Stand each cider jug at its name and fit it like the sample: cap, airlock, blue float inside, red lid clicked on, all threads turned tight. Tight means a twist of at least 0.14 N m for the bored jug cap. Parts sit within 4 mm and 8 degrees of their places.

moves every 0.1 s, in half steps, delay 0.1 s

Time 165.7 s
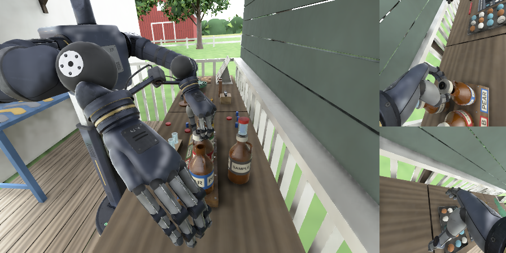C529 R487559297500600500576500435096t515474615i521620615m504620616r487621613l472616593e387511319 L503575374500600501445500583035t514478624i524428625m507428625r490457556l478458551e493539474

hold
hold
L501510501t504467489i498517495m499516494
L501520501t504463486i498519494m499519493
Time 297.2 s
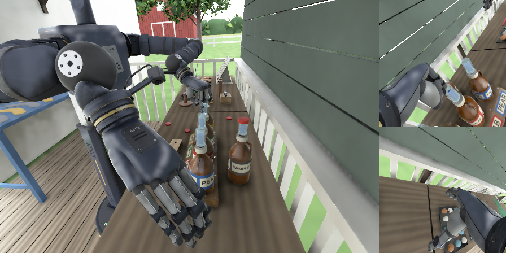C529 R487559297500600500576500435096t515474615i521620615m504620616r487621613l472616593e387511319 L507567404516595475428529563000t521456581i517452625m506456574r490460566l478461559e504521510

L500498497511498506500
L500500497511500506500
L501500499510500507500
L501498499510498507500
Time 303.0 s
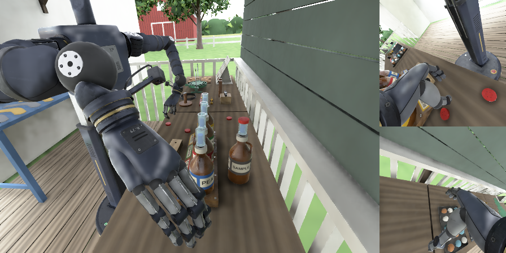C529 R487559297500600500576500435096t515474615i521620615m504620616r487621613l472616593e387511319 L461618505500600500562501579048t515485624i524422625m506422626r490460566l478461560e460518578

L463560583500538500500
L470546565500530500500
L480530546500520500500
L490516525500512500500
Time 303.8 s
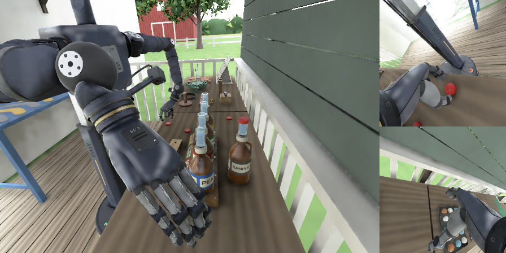C529 R487559297500600500576500435096t515474615i521620615m504620616r487621613l472616593e387511319 L452633526500600500584500555048t515485624i524422625m506422626r490460566l478461560e461520578

L499510499
L499522499
L500530500
L500532500501498499500
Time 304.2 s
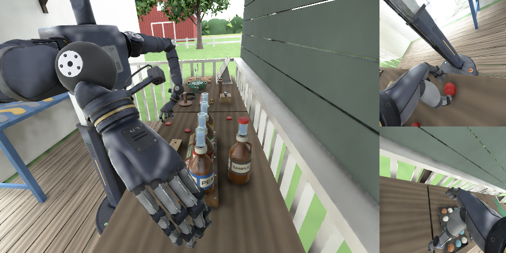C529 R487559297500600500576500435096t515474615i521620615m504620616r487621613l472616593e387511319 L452636526500600500583500555048t515485624i524422625m506422626r490460566l478461560e462521577

L500528500
L500520500500500500500
hold
L500502500
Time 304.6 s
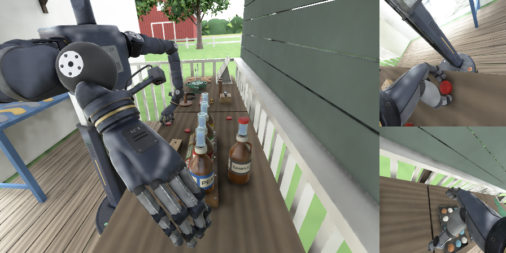C529 R487559297500600500576500435096t515474615i521620615m504620616r487621613l472616593e387511319 L452642526500600500583500556048t515485624i524422625m506422626r490460566l478461560e466525574

Lt500496500i500504500m500505500
Lt500488500i500512500m500512500
Lm500512500
Lt500490500i500505500m500506500
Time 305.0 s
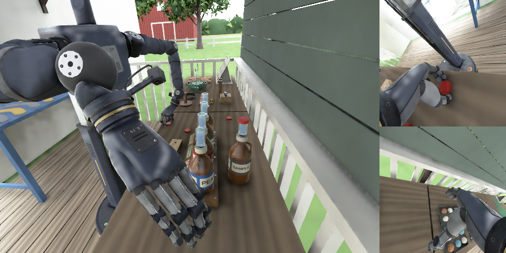C529 R487559297500600500576500435096t515474615i521620615m504620616r487621613l472616593e387511319 L452642526500600500583500555039t515481624i524426625m506427626r490460566l478461560e466526574

Lt500497500m500502499
Lt501487497i499506498m500507497r500500497l501500498
Lt502478493i499511497m499511495
Lt502475492i499512497m499512495r500500497l501500497
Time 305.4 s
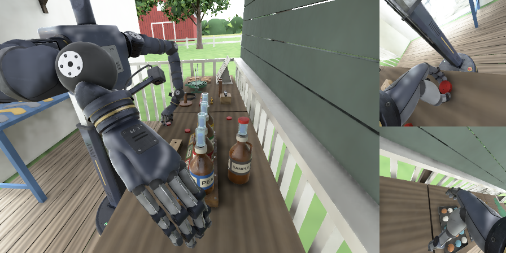C529 R487559297500600500576500435096t515474615i521620615m504620616r487621613l472616593e387511319 L452642526500600500583500556032t515477625i524431625m506431626r490460566l478461559e466525574

Lt502474492i498514496m500514495r500500497l501500497
Lr500500497
Lr500500497l500500498
Li498513497m499513496r500500497l500500498
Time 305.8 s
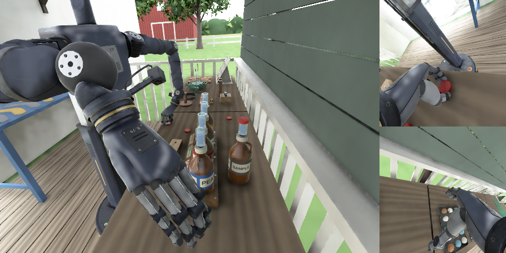C529 R487559297500600500576500435096t515474615i521620615m504620616r487621613l472616593e387511319 L452642526500600500583500556029t516476624i524431625m506431625r490460562l479461556e466526574

hold
L500496500r500499497l500499498
L503474497
L510446491499498499500
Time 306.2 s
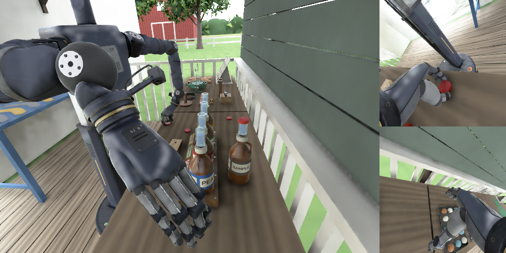C529 R487559297500600500576500435096t515474615i521620615m504620616r487621613l472616593e387511319 L452642526500600500583500555029t516476624i524431625m506432625r490460559l479460553e465525574

L524422476494494497500t501475492r500499499l500499499
L538408459493490495500
L549404450492488494500
L555406444490486493500r499499499l500499499
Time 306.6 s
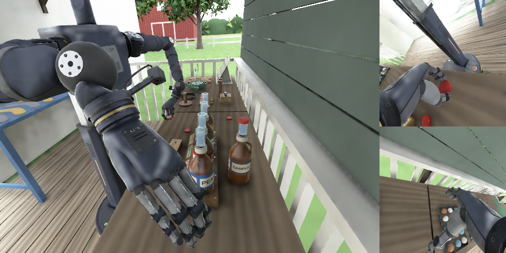C529 R487559297500600500576500435096t515474615i521620615m504620616r487621613l472616593e387511319 L457626520503600497581500559029t515476624i524431625m506432625r490459557l478459552e458517579

L558410442490484493500
L561412439489484491500
L562414437489484491500
L564418436489484491500
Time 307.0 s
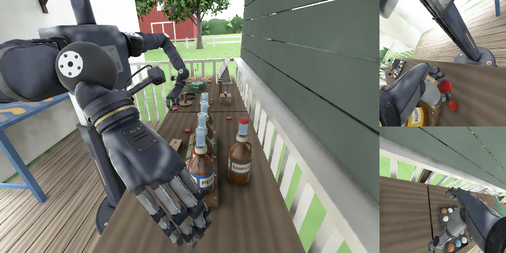C529 R487559297500600500576500435096t515474615i521620615m504620616r487621613l472616593e387511319 L470605507510599490573500568029t515476624i524431625m506431625r490458556l478458551e453513582

L564420433489484488500
L564422433489484488500
L565424432489484488500
L565424432489484488500
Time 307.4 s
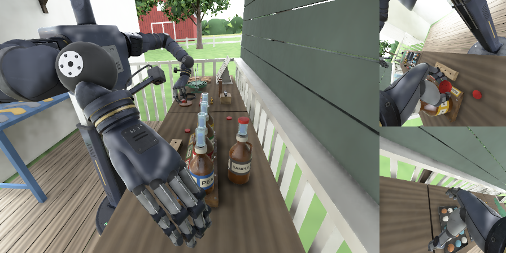C529 R487559297500600500576500435096t515474615i521620615m504620616r487621613l472616593e387511319 L484587493519597484564500576029t515476624i524431625m506431625r490458556l478458551e456513580

L567426431491484487500
L568430429491482487500e554496470
L570436428491482487500
L567446431492484486500
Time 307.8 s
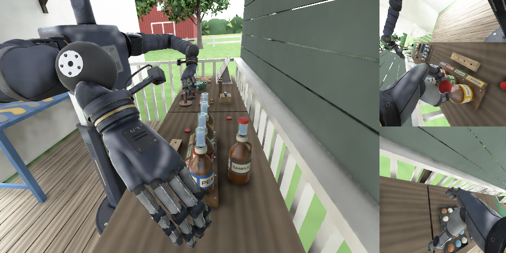C529 R487559297500600500576500435096t515474615i521620615m504620616r487621613l472616593e387511319 L500571477530593481554500584029t515476624i524431625m506431625r490458556l478458551e466514575

L555468444493486487500
L537490460495490491500e532494476
L518502481
hold
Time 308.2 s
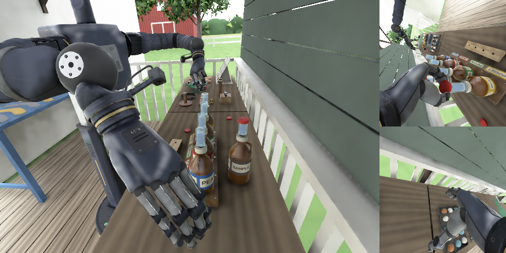C529 R487559297500600500576500435096t515474615i521620615m504620616r487621613l472616593e387511319 L512563464540590480545500589029t515476624i524431625m506431625r490458556l478458551e477513567

hold
hold
L500502500
hold
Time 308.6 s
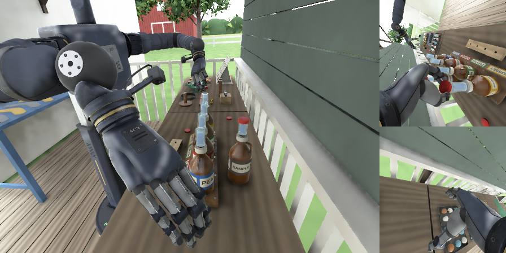C529 R487559297500600500576500435096t515474615i521620615m504620616r487621613l472616593e387511319 L513563464540589480545500589029t515476624i524431625m506431625r490458556l478458551e477513567

hold
hold
hold
L497502503
L496506504497500503500
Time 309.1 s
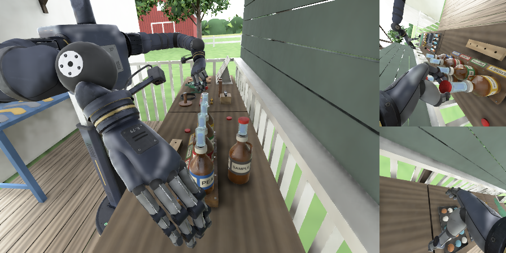C529 R487559297500600500576500435096t515474615i521620615m504620616r487621613l472616593e387511319 L513564464540589480545500589029t515476624i524431625m506431625r490458556l478458551e477513567

L496510504
L496510504497498503500
L494508503498500504500
L496508501
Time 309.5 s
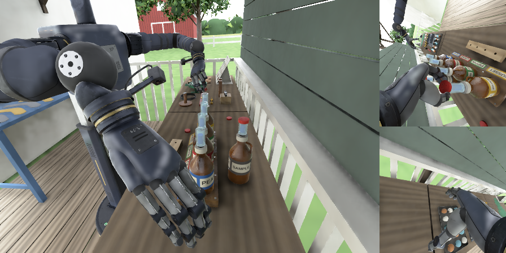C529 R487559297500600500576500435096t515474615i521620615m504620616r487621613l472616593e387511319 L511566465538590478544503590029t515476624i524431625m506431625r490458556l478458551e476514568

L499510501499500501500
L503508500
L507504496
L509500495501500501500
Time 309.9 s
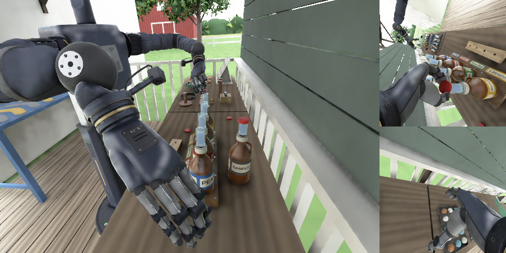C529 R487559297500600500576500435096t515474615i521620615m504620616r487621613l472616593e387511319 L512567465537590478544504590029t515476624i524431625m506431625r490458556l478458551e476514568

L510498496504500507500
L510500496508500514500
L507502496510502520500
L507502496512502525500
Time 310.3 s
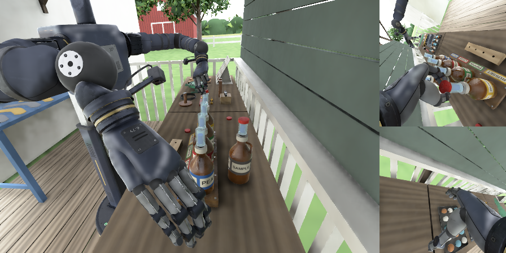C529 R487559297500600500576500435096t515474615i521620615m504620616r487621613l472616593e387511319 L513568464530594481544504590029t515476624i524431625m506431625r490458556l478458551e479514565

L509500498513500526500
L507500496513500526500e531494466
L507502496513502526500e531492463
L506502497512502525500t500475492i498514496r500499499
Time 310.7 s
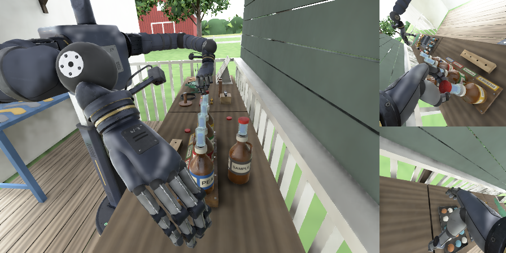C529 R487559297500600500576500435096t515474615i521620615m504620616r487621613l472616593e387511319 L514568463510599491544504589029t515476624i524431625m506431625r490458556l478458551e485514558

L504504496513500523500
L501506499508500514500
L499506501503500506500
L497502503
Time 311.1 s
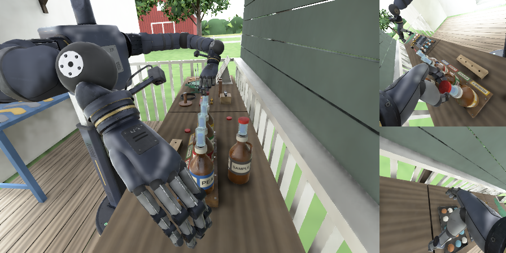C529 R487559297500600500576500435096t515474615i521620615m504620616r487621613l472616593e387511319 L515569463496600498544504589029t513476624i523432625m506431626r490457556l478458551e490514552

hold
L499500501
Lt503475492
hold
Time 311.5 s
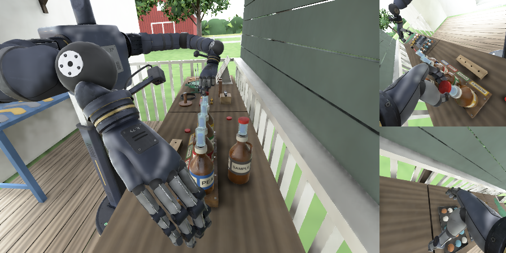C529 R487559297500600500576500435096t515474615i521620615m504620616r487621613l472616593e387511319 L514569463496600498544504590029t513476624i523432625m506431626r490457556l478458551e490514552

hold
Lt502483496i499509498m500509497
Lt500496500i500502500m500502500
Lt500501500i500499500m500499500
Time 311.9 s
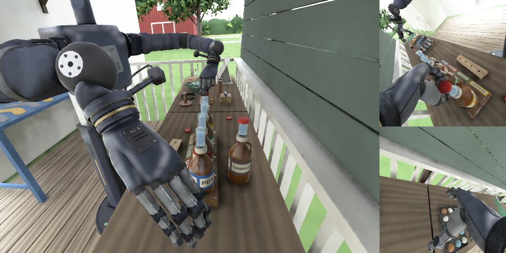C529 R487559297500600500576500435096t515474615i521620615m504620616r487621613l472616593e387511319 L514569463496600498544504590030t514477624i523431625m506431626r490457556l478458551e490514552

Lt500502500i500498500m500498500
Lt500502500i500496500m500496500
Lt500504500i500495500m500494500r500500501l500500501
Lt501504500i500495500r500501504l501502503
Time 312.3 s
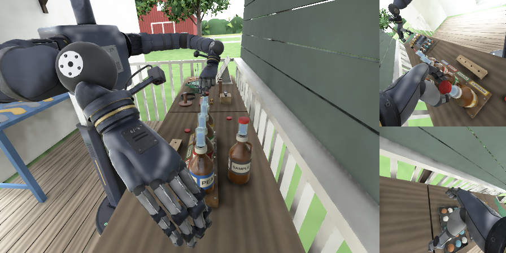C529 R487559297500600500576500435096t515474615i521620615m504620616r487621613l472616593e387511319 L514569463496600498544504590036t513480624i524428626m506428626r490457556l478458551e490514552

Lr500503505l501503504
Lt501501500m501499499r500502506l500501503
Lr500501503l500500502
L500494500t501501500i500499500m500499500r500500502l500500502
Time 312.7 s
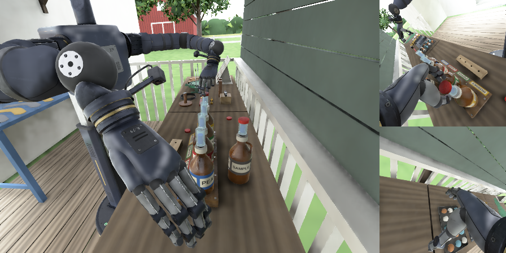C529 R487559297500600500576500435096t515474615i521620615m504620616r487621613l472616593e387511319 L514569463496600498544504590044t514483624i524424626m506424625r490460562l478460555e490514552

L500474500m500499500r500500502
L503456506500496500500t500502500i500498500m500498500l500500502
L513448523500480500500r500500502
L525458539500462500500t500501500r500500502l501500502
